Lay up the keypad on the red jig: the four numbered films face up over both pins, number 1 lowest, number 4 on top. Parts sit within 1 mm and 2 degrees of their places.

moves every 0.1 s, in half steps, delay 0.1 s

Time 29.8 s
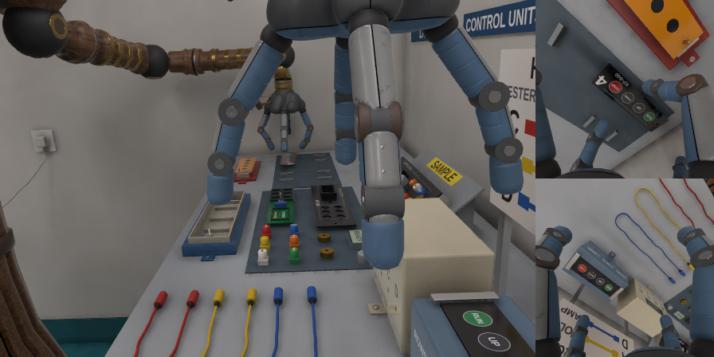C517 R517527329500600500507500600196t500390679i609500679m500609679r391500679e423468285 L510576598500600500400500507080t500550679i646500657m500451679r354500657e405501604

L498502498
Le508494499
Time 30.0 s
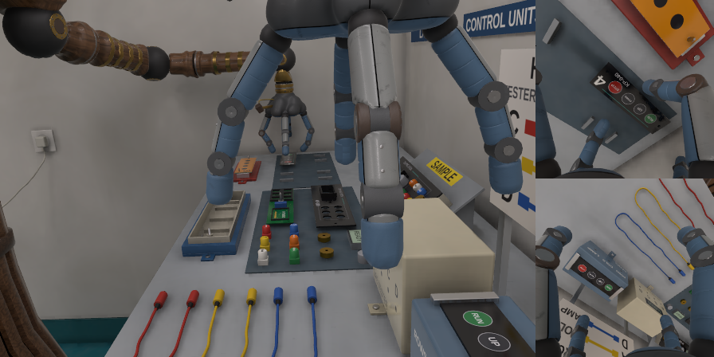C517 R517527329500600500507500600196t500390679i609500679m500609679r391500679e423468285 L511577598500600500400500508080t500550679i646500657m500451679r354500657e406503603

R498500498 L498498498500500500500
hold
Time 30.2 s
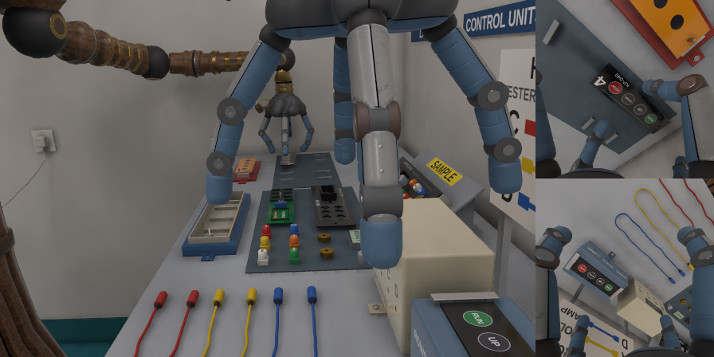C517 R517527329500600500507500600196t500390679i609500679m500609679r391500679e423468285 L511577598500600500400500508080t500550679i646500657m500451679r354500657e406502604

L498500500t500497500m500504500
L498516500t500492500m500509500
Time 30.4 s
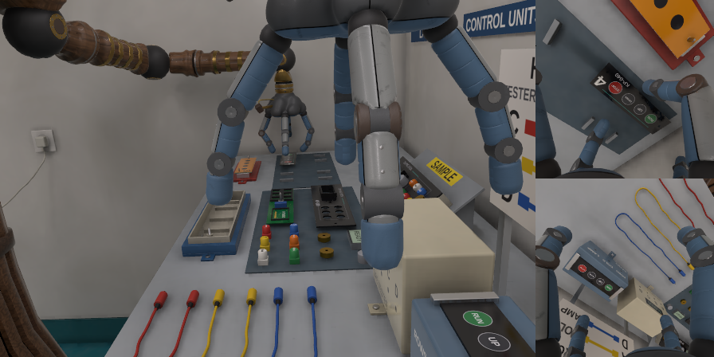C517 R517527329500600500507500600196t500390679i609500679m500609679r391500679e423468285 L511577598500600500400500508080t500550679i646500657m500451679r354500657e406502604

L500532500t500488500m500513500
L500530498t500488500m500513500
